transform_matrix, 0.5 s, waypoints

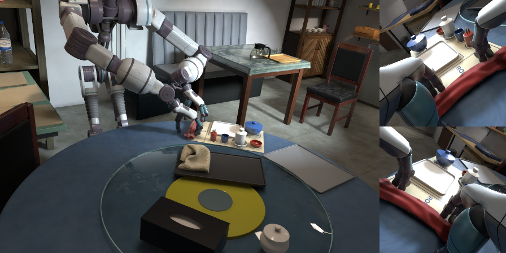R 727 215 26, -6 9 -99, 56 83 4, 70, tips 21 13 153, 30 104 155, 6 103 154. L 609 320 25, 6 -6 -100, -75 -66 -1, 71, tips 21 -12 153, 30 -104 155, 6 -104 154. Base. Camera 2048 -608 794, -76 48 -43, 49 86 9
right matrix: -0.827 0.559 -0.063 0.727 0.553 0.828 0.091 0.215 0.103 0.041 -0.994 0.026; gripper: 0.070; thumb: 0.021 0.013 0.153; index: 0.030 0.104 0.155; middle: 0.006 0.103 0.154
left matrix: 0.654 -0.754 0.060 0.609 -0.752 -0.657 -0.059 0.320 0.084 -0.007 -0.996 0.025; gripper: 0.071; thumb: 0.021 -0.012 0.153; index: 0.030 -0.104 0.155; middle: 0.006 -0.104 0.154
base: 0.000 0.000 0.000

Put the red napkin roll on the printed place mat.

right matrix: -0.826 0.559 -0.070 0.717 0.553 0.829 0.085 0.200 0.106 0.031 -0.994 0.024; gripper: 0.069; index: 0.030 0.102 0.155; middle: 0.006 0.104 0.154
left matrix: 0.654 -0.755 0.057 0.597 -0.752 -0.656 -0.062 0.304 0.084 -0.002 -0.996 0.025; gripper: 0.070; thumb: 0.021 -0.013 0.153; middle: 0.005 -0.102 0.155
